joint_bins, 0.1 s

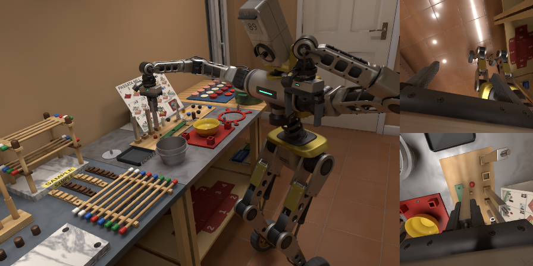R joints 122 77 -112 83 -85 99 -24, 411 -507 182, 0 0 -100, 47 -88 0, 18. L joints 164 74 -117 124 134 -115 52, 240 299 326, 0 0 -100, -8 -100 0, 110. Torso joints 351. Base. Camera 931 892 709, -44 -79 -43, -85 52 -10

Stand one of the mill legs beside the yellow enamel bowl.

132 136 132 150 129 135 145 0 128 128 128 128 128 128 128 255 128 128 128 128
